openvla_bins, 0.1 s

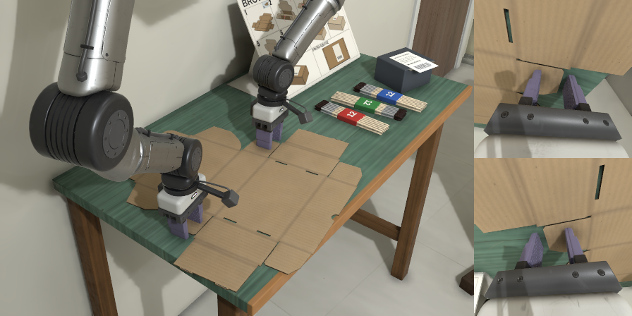R 79 -48 1382, -3 85 53, -50 44 -74, 41. L -102 131 1129, 4 78 62, -51 55 -66, 40. Base. Camera 770, -1 -82 -58

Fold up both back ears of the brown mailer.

127 130 127 128 128 128 109 129 127 129 128 128 128 108 128 128 128
